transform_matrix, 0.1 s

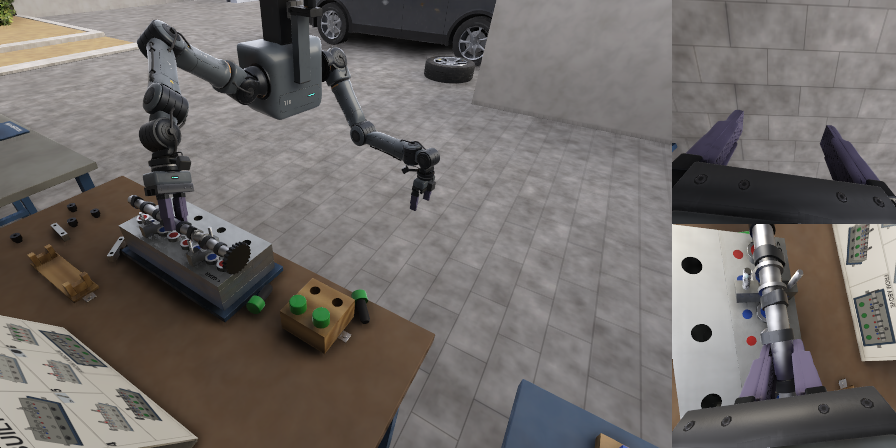R 476 -763 1007, 47 -30 -83, 14 -90 40, 24. L 613 185 666, 0 0 -100, 0 100 0, 94. Base. Camera 1196 -1005 1526, -53 59 -61, 74 67 1
right matrix: 0.871 0.140 0.470 0.476 0.306 -0.904 -0.298 -0.763 0.383 0.404 -0.831 1.007; gripper: 0.024
left matrix: -1.000 0.000 -0.001 0.613 0.000 1.000 0.002 0.185 0.001 0.002 -1.000 0.666; gripper: 0.094
base: 0.000 0.000 0.000

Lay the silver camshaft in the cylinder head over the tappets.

right matrix: 0.855 0.123 0.504 0.478 0.307 -0.903 -0.300 -0.765 0.419 0.411 -0.810 1.010; gripper: 0.000
left matrix: -1.000 0.000 0.000 0.615 0.000 1.000 0.000 0.183 0.000 0.000 -1.000 0.667
